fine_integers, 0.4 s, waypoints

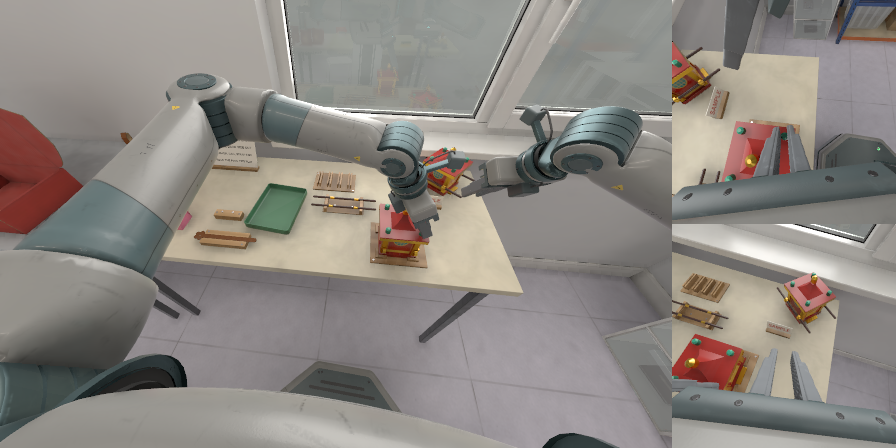R 604 -267 181, 53 12 -84, 21 -98 0, 25. L 504 -153 129, 13 -44 -89, -96 -29 0, 13. Base. Camera 131 10 565, 63 10 -77, 15 -99 0
60424,-26666,18137,-29369,-3094,-8734,2497,50375,-15332,12914,22584,-16649,5431,1288,0,0,0

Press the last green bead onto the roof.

60381,-26666,18171,-29373,-3094,-8735,2497,50419,-15243,11433,22595,-16647,5429,0,-2,7,-5
